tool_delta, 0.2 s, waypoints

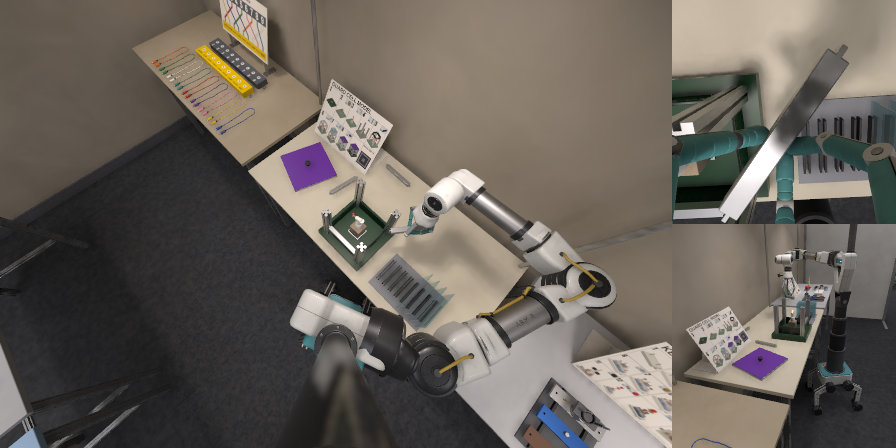R 288 886 314, -2 100 0, 16 1 -99, 12, tips 0 -21 199, 3 6 197, -7 5 196. Base. Head 24 69. Camera 1995, 0 93 36, 100 1 0

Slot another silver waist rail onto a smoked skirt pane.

R458494476501500475499t500528490i498479495m502483496 B500500500
